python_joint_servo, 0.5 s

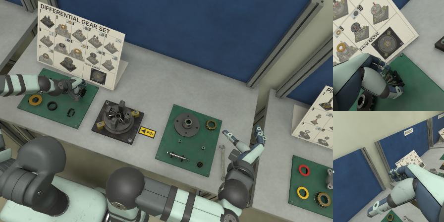R joints 170 -11 -92 107 -80 -6 74, 385 -426 1380, 83 44 -36, 47 -88 0, 81, tips 13 -10 103, 18 89 104, 3 90 105, -11 90 102. L joints 123 42 32 106 22 15 -29, 561 221 892, 4 -18 -98, -100 0 -4, 32, tips 13 -8 104, 13 -70 105, 5 -36 62, -8 -34 55. Torso joints 714. Base. Camera 33 -221 2039, 45 2 -89, 31 -94 13
right.servo_j([2.964, -0.200, -1.598, 1.867, -1.404, -0.103, 1.287])
right.gripper.move(0.081)
right.move_thumb(0.013, -0.010, 0.103)
right.move_index(0.018, 0.089, 0.104)
right.move_middle(0.003, 0.090, 0.105)
right.move_ring(-0.011, 0.090, 0.102)
left.servo_j([2.142, 0.724, 0.560, 1.858, 0.383, 0.270, -0.514])
left.gripper.move(0.032)
left.move_thumb(0.013, -0.008, 0.104)
left.move_index(0.013, -0.070, 0.105)
left.move_middle(0.005, -0.036, 0.062)
left.move_ring(-0.008, -0.034, 0.055)
torso.move(0.714)
base.move(0.000, 0.000, 0.000)

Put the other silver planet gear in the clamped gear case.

left.gripper.move(0.022)
left.move_thumb(0.013, -0.016, 0.104)
left.move_index(0.013, -0.063, 0.105)
left.move_middle(0.006, -0.036, 0.062)
